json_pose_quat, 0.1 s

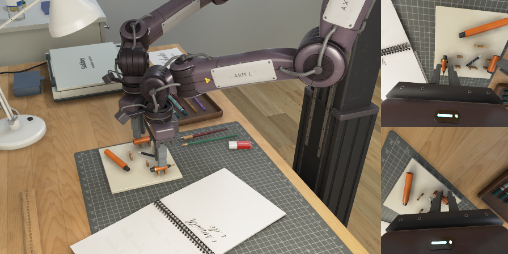R 375 -195 797, 0 2 -100, -66 -75 -1, 16. L 356 -46 804, 0 0 -100, 1 -100 0, 18. Base. Camera 562 778 1432, -28 -80 -53, -95 33 0
{"right": {"position": [0.375, -0.195, 0.797], "rotation": [0.008, -0.935, 0.353, 0.002], "gripper": 0.016}, "left": {"position": [0.356, -0.046, 0.804], "rotation": [0.000, -1.000, -0.006, 0.001], "gripper": 0.018}, "base": [0.000, 0.000, 0.000]}

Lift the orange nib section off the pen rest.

{"right": {"position": [0.374, -0.196, 0.790], "rotation": [0.001, -0.933, 0.359, 0.001]}, "left": {"position": [0.357, -0.046, 0.792]}}
